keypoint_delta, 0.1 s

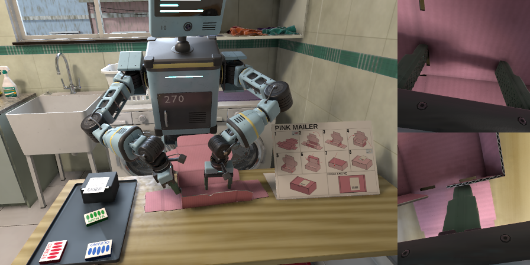R -95 596 800, 37 92 10, 16 5 -99, 0. L 69 643 890, -1 99 17, -100 0 -5, 86. Base. Camera 1440, -1 40 91, 100 2 0

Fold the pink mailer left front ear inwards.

R538505498502500497503500488 L502512500495500501504500504 B500500500
